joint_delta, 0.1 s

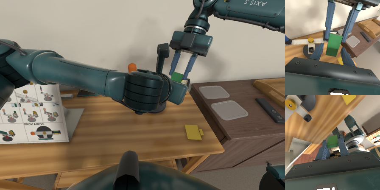R joints 117 42 -104 88 -41 97 88, 419 -159 285, -38 32 -87, -65 -76 0, 35. L joints 98 9 -90 122 -142 73 84, 397 -140 254, 66 -56 -51, -64 -76 0, 56. Torso joints 355. Base. Head -6 43. Camera 112 -8 488, 73 -7 -68, -10 -100 0

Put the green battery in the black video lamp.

R502495501495492505491465 L508510511525511516505500 B500500500 E501500
